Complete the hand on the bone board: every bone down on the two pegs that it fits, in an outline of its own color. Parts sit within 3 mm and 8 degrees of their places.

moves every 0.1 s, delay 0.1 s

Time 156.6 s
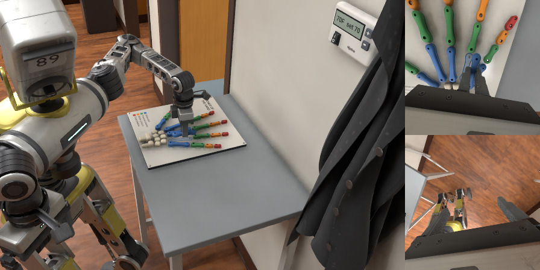C539 R431658350500600500464500407110e365619325 L483718518500600500519500402011e428659566

L496509503
L499506501
L501503500
hold
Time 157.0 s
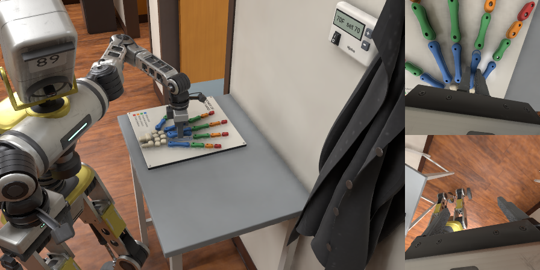C539 R431658350500600500464500407110e365619325 L482722519500600500518500402011e428658566

L500500500
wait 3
L500501500
L500502500
L500504500
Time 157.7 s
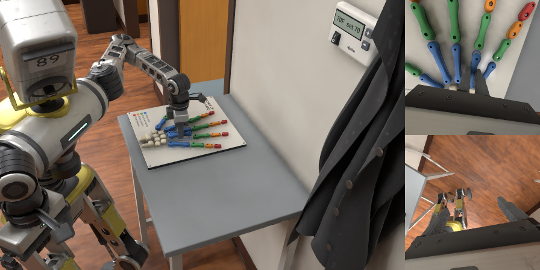C539 R431658350500600500464500407110e365619325 L482722519500600500518500402011e428658566

L501505500
L501505500
L500505500
L499506500
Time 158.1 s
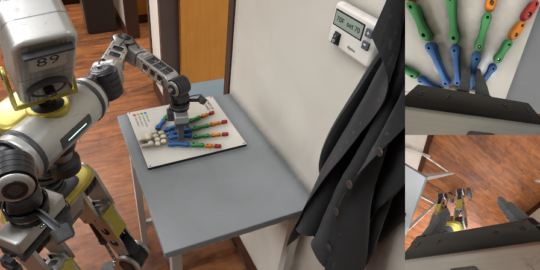C539 R431658350500600500464500407110e365619325 L482724519500600500518500402011e428658566

L500505500
L500502500
hold
hold
